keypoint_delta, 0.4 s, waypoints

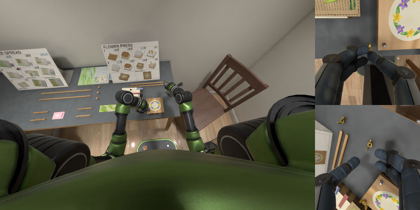R 79 699 441, -15 88 46, 55 45 -70, 25, tips 0 -22 146, 12 20 147, -12 20 147. L -101 704 271, 0 100 6, 100 1 -5, 0, tips 0 8 145, 12 -6 146, -12 -6 146. Base. Camera 781, 0 91 41, 100 0 0

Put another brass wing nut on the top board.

R499499500503504496499499502t500500499i500500499m500500500 L524502501500500485500500487t500494498i500505497m500507497 B500500500
